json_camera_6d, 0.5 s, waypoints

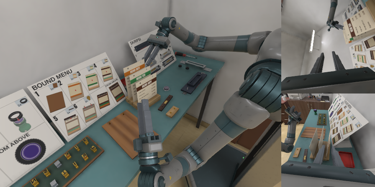R 31 -179 851, -51 86 1, -67 -40 63, 28. L 8 40 549, -10 -94 32, -36 33 87, 35. Base. Camera 1454, -5 -78 -63
{"right": {"position": [0.031, -0.179, 0.851], "rotation": [-0.545, -0.314, -0.777, -0.668, -0.397, 0.629], "gripper": 0.028}, "left": {"position": [0.008, 0.040, 0.549], "rotation": [0.927, 0.024, 0.375, -0.361, 0.334, 0.871], "gripper": 0.035}, "base": [0.000, 0.000, 0.000]}

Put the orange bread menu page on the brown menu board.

{"right": {"position": [0.013, -0.146, 0.851], "rotation": [-0.546, -0.313, -0.777, -0.663, -0.406, 0.629], "gripper": 0.028}, "left": {"position": [0.008, 0.040, 0.549], "rotation": [0.927, 0.025, 0.375, -0.361, 0.334, 0.871], "gripper": 0.035}, "base": [0.000, 0.000, 0.000]}
